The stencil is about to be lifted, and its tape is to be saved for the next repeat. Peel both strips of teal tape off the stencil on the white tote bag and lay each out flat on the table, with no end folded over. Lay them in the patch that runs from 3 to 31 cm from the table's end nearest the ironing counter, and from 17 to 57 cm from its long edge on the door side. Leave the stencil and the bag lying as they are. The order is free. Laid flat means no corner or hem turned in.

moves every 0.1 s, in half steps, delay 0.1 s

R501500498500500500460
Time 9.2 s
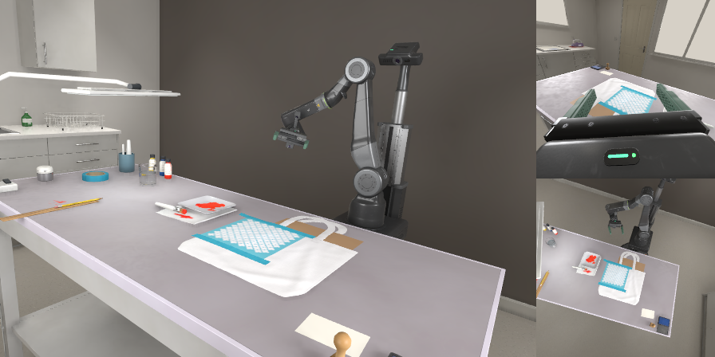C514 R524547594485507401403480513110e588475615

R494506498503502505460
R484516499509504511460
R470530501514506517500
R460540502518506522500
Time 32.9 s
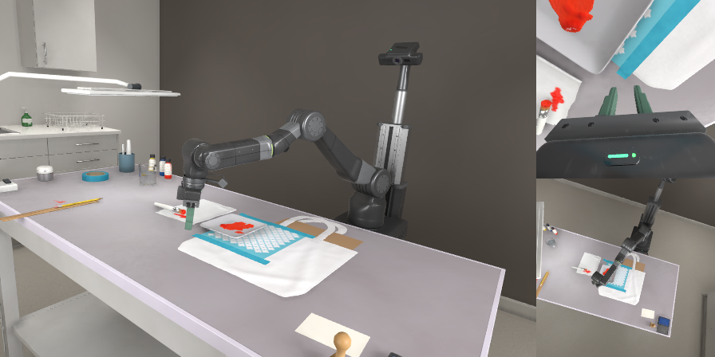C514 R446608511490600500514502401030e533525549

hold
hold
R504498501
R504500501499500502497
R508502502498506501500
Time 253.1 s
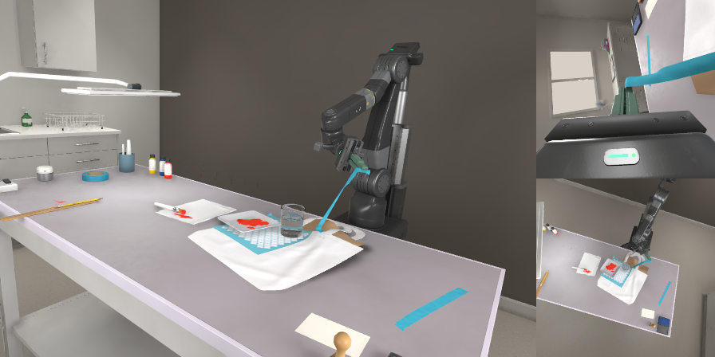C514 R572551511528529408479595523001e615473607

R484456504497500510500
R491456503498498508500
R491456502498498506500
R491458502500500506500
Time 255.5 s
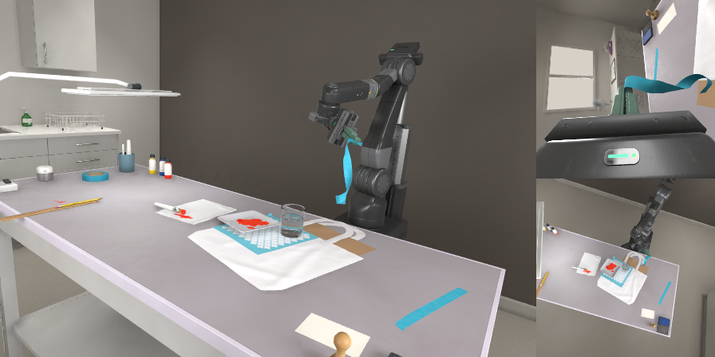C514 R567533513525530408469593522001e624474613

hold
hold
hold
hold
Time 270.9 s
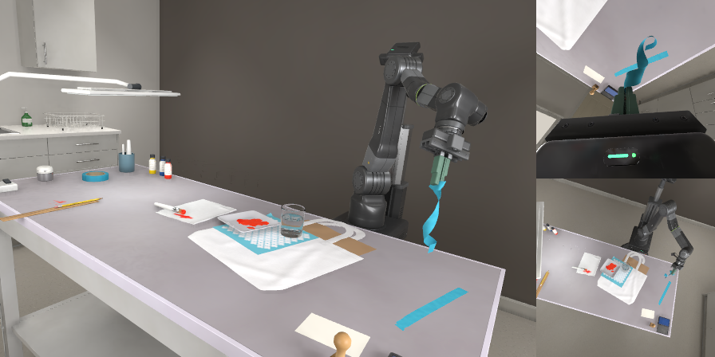C514 R607551465474587457593535514001e615475578

R499500502489478522500
R498500501489478522500
R498500501489476524500
R499500502489476522500
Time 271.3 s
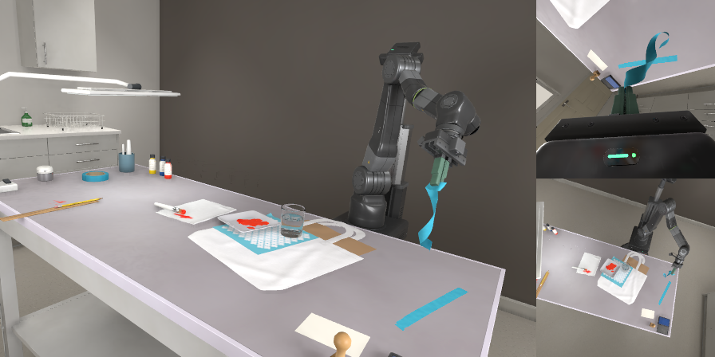C514 R607551465468578446582551526001e615475582

R499500502489478522500
R499500502492478520500
R499500502493482517500
R499500502494488513500
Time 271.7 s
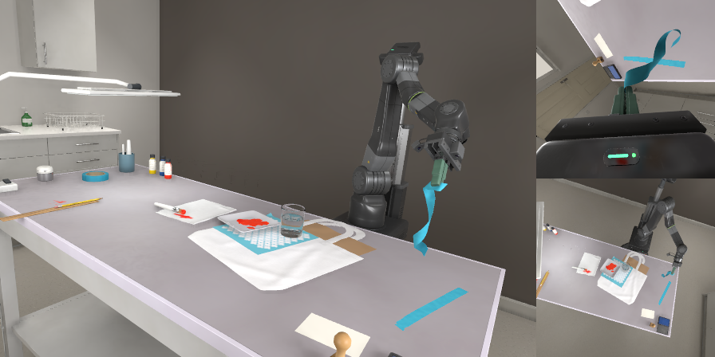C514 R608551465466570437569564534001e614474585

R499500502496494507500
hold
hold
hold
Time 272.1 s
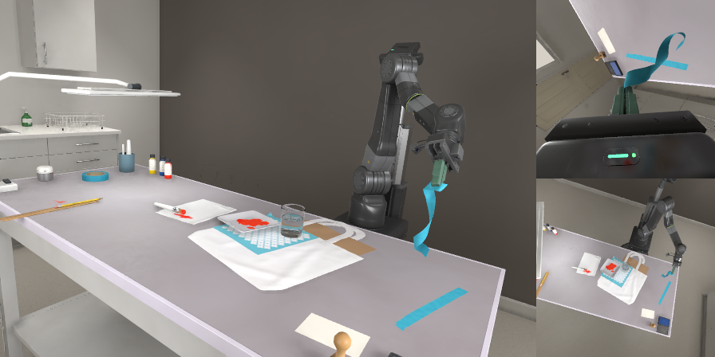C514 R608551465466567434566567535001e614474585

hold
R497498503
hold
hold
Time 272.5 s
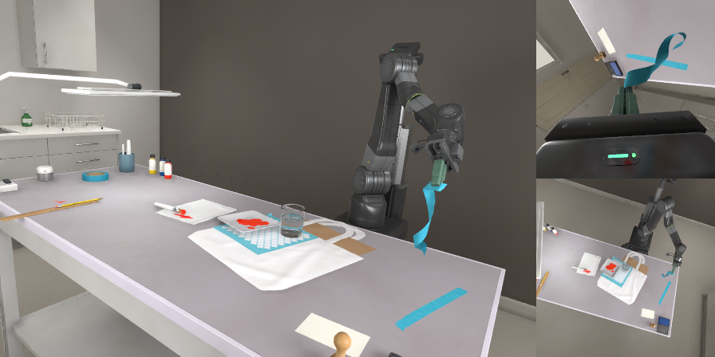C514 R607551465466567435566567535001e614474585

hold
hold
hold
hold
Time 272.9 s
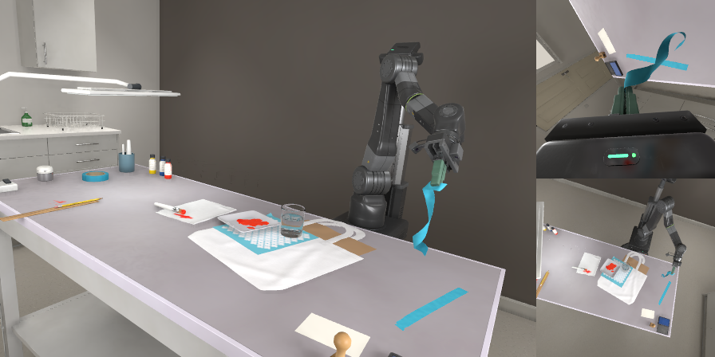C514 R607551465466567435566567535001e614474585

hold
hold
hold
hold
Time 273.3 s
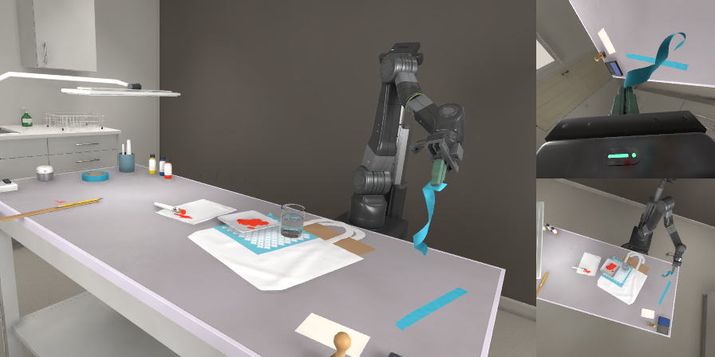C514 R607551465466567435566567535001e614474585

hold
R505506506500498500500
R511514512
R518520516
R522524517
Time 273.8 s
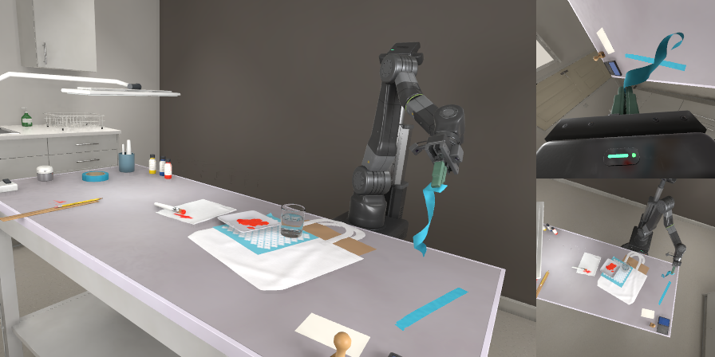C514 R609553466466567434565567535001e614474586

R522526517
R520526517
R514524515
R510520509502498501500
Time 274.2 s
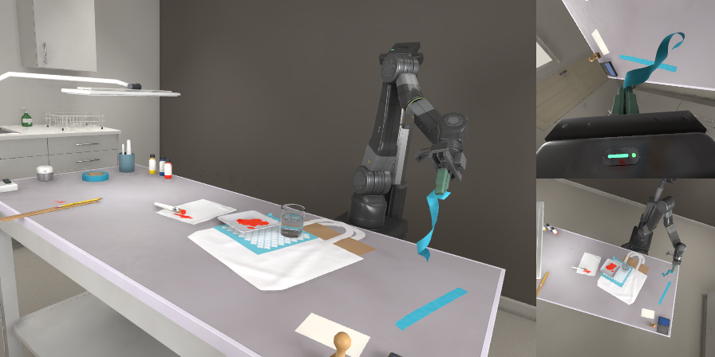C514 R614559470466567434565567535001e616474585

R505518506
R501516502
R499510502
hold
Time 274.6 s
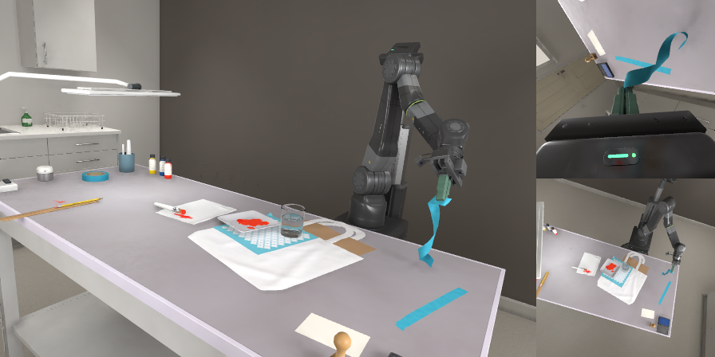C514 R615563471467568435565567536001e616474583

hold
hold
hold
hold
